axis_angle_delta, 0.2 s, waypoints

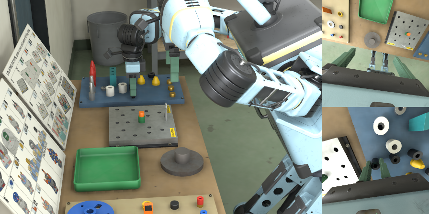R 497 -231 28, 1 0 -100, 0 -100 0, 23. L 401 163 281, 0 0 -100, 0 -100 0, 110. Base. Camera 541 1476 855, -7 -88 -46, -100 9 0

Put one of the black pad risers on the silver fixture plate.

right position: -0.7 3.4 3.9; rotation: 0.08 0.98 0.17 0.3; gripper: 0.0
left position: 0.0 0.0 0.0
base: 0.0 -0.1 0.0
